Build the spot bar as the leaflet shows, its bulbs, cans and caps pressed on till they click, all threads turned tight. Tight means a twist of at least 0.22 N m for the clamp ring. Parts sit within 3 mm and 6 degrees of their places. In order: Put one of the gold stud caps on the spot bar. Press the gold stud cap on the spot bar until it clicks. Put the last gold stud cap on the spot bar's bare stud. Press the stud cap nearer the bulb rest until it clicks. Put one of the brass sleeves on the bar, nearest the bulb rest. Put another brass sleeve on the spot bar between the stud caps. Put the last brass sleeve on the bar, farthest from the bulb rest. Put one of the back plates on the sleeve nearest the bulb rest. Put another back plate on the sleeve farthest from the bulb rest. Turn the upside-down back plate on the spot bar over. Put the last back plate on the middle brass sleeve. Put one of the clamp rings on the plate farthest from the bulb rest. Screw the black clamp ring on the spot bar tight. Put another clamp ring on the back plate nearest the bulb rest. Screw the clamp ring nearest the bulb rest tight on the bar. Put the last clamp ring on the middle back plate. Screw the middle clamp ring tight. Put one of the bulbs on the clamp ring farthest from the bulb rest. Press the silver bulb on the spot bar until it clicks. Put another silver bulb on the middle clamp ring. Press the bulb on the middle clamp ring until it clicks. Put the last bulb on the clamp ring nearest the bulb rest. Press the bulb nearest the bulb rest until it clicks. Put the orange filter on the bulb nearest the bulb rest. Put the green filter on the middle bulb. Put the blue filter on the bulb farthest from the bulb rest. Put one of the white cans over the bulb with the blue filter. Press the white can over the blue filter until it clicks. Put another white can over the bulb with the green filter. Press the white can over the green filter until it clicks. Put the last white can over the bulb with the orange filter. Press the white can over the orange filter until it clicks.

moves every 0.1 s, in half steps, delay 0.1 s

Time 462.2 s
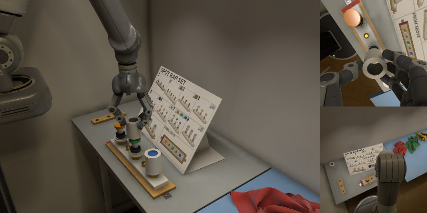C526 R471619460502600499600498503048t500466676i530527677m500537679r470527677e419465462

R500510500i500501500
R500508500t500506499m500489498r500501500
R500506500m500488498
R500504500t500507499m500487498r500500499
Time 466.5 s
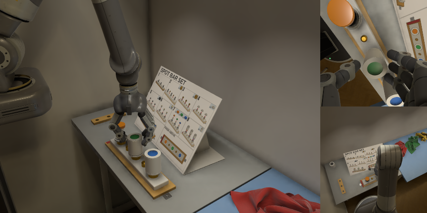C526 R471636460503600500600497503063t500458676i530538677m500544678r470539677e435474463

hold
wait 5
R500496500
R502488499501500502500
R504478499
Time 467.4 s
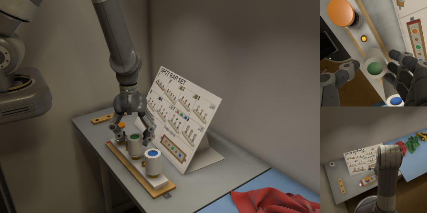C526 R471635460503600500600497503061t500457676i530541678m500541678r470541678e435474463

R506472500499500502500
R506472500499500504500t500506500i500494500m500494500r500494500
R504478499t500512500i500488500m500488500r500487500
R501486498t500512500i500488500m500487500r500487500
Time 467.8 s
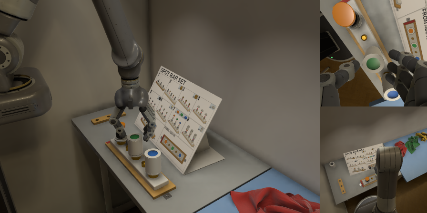C526 R472630460501600500600499503060t500458676i530540678m500540678r470540678e430471463

R500494500t500512500i500488500m500487500r500488500
Rt500505500i500494500m500494500r500494500
Rt500505500i500495500m500495500r500496500
R500502500t500502499i500498499m500498499r500498499
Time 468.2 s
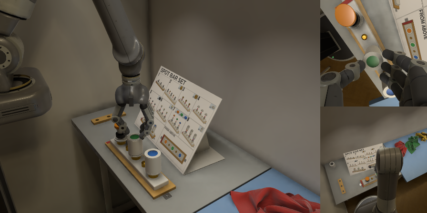C526 R473628460500600500600500503032t500470676i530526678m500526678r470525679e429470463

Rt500501500i500498500m500498500r500499500
R500502500t500502500r500498500
Rt500505499i500497499m500497499r500497499
R500504500t500501500i500499500m500499500r500500499
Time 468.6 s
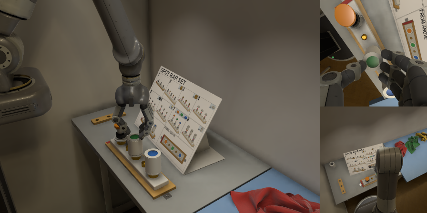C526 R473628460500600500600500503028t500472676i530524678m500524678r470524678e429470463

R500508500t500501500r500501500
R500512500i500501500m500501500
R500512500i500501500m500501500
R500510500
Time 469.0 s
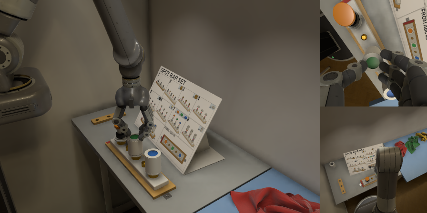C526 R473630460500600500600500503025t500474675i530523678m500523678r470523678e431471464

R500512500
R498516499
R498518499t500501500m500502502
R498520501t500500501m500504502
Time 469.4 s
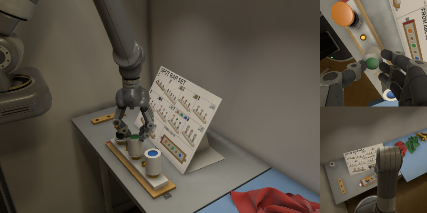C526 R473630460501600500600499503026t500473676i530523678m500522676r470523678e431472463

Rt500503500i500499500m500502502r500498500
Rt500506498i500497499m500500501r500497499
Rt500508498i500496499m500498501r500496499
Rt500508498
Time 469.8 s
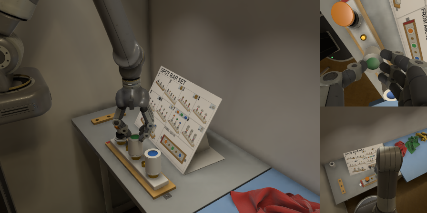C526 R473631460501600500600499503026t500475675i530522677m500524676r470522678e432472463

R500520500
R500522500
R500526500
R500524500
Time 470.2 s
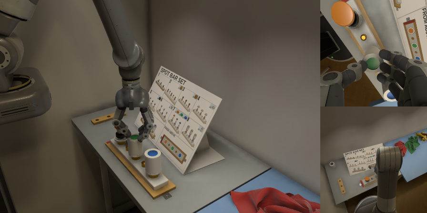C526 R473631460501600500600499503026t500474675i530520677m500524676r470520677e432472463

hold
hold
R500512500t500507498m500498501
R500498500t500499500i500507501m500505502r500507501
R500476500t500487500i500518501m500514502r500518501
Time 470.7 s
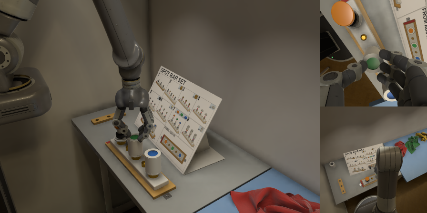C526 R473631460501600500600499503026t500475675i530520677m500524676r470520677e432472463

R499458502500498500500t500480501i500522501m500519502r500523501
R492464515500492500500i500517500m500516500
R486484531498484501500m500509500
R475496557498470501500i500504500
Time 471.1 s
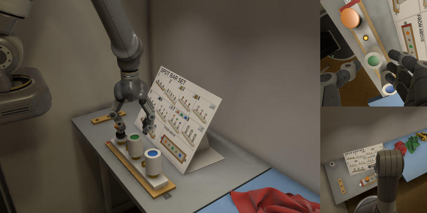C526 R471624462501600500600499507060t500458676i530541678m500541678r470541678e425468463

R464500585498456501500
R453500605498448499500
R449500619498444499500
R451500625498442499500
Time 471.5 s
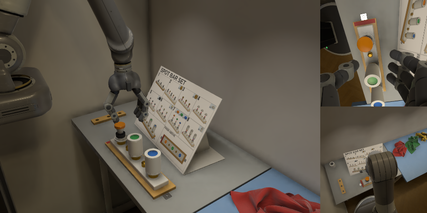C526 R463624482501600498591499541065t500455676i530543678m500543678r470543678e420467470

R457500623498442499500e471508556
R464502619498442499500
R471502617498442499500
R482500616499442498500
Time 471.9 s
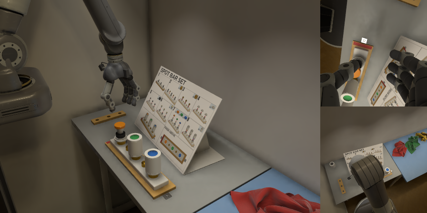C526 R454624509504600496564500577065t500455676i530543678m500543678r470543678e413468482

R489500612499442498500
R500500608501442498500
R508500606501442498500
R519500603501442498500
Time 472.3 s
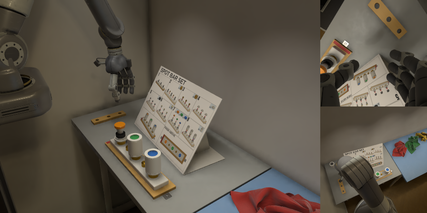C526 R453624534507600498523500597065t500455676i530543678m500543678r470543678e412472492

R527500600501442498500
R537500600501444498500
R545500597503444497500
R554506593503442497500
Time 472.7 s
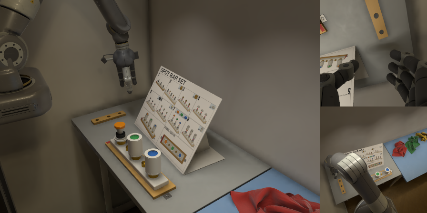C526 R460624557509600501479501598065t500455676i530543678m500543678r470543678e419480499

R562512590503442497500
R568528591503442497500
R569544588503442497500
R566556577505446496500
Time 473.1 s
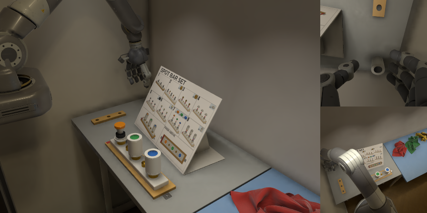C526 R474628578509599506438500578065t500455676i530543678m500543678r470543678e431493505

R558556562505454496500
R539542543503466497500
R522526525504478499500
R511510509
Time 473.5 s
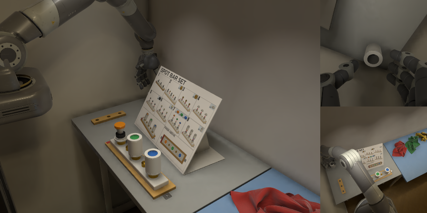C526 R485639590507599510417500555065t500455676i530543678m500543678r470543678e442512511

hold
R500500500
hold
R498502501
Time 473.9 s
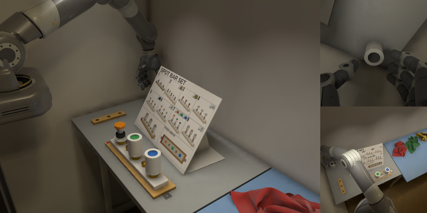C526 R486639591507599512415500553065t500455676i530543678m500543678r470543678e444514511

R498508501
R498520501
R500538500
R500548500
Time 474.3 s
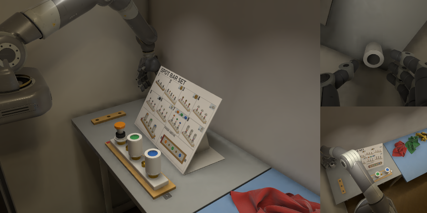C526 R486643591507599512416500554065t500455676i530543678m500543678r470543678e444516511

R500540500
R500524500
R500512500
hold
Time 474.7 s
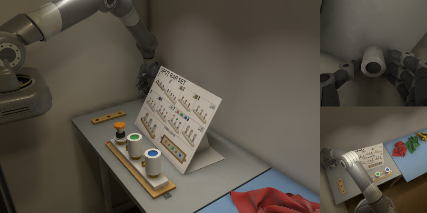C526 R485650591507599512416500554065t500455676i530543678m500543678r470543678e445521513

hold
Rt500505500i500496500m500496500r500496500
Rt500512500i500488500m500488500r500488500
Ri500488500m500488500r500488500
Rt500503499i500498499m500498499r500498499
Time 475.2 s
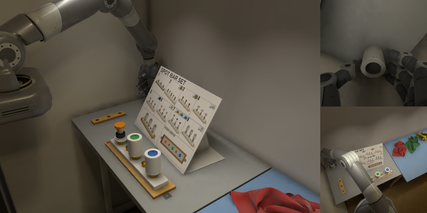C526 R486651591507599512416500554053t500461676i530537678m500537678r470537678e445521513

Rt500506498i500500499m500499499r500500499
R499500498t500511497i500498499m500495499r500498499
Rt500513497i500495499m500492499r500495499
Rt500513497i500493499m500489498r500493499
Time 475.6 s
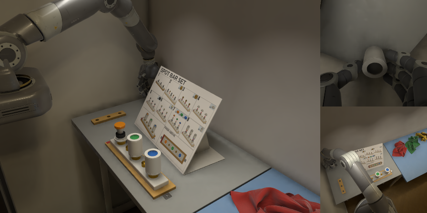C526 R486651591507599512416500554049t500466675i530533677m500538678r470533677e445521513

Ri500494499m500486497r500494499
Rt500511497m500485497
Rt500511497i500497500m500484497r500497500
R500498500
R500488500t500512497i500498500r500498500
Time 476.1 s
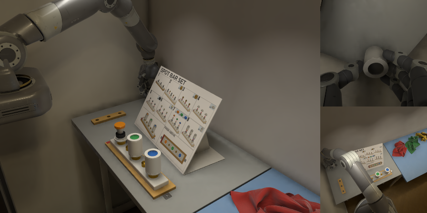C526 R486651591507599512416500554048t500467675i530527676m500539678r470527676e445521513

R500474500i500498500m500483497
R500452500
R499430496500502500500
R492416488500510500500
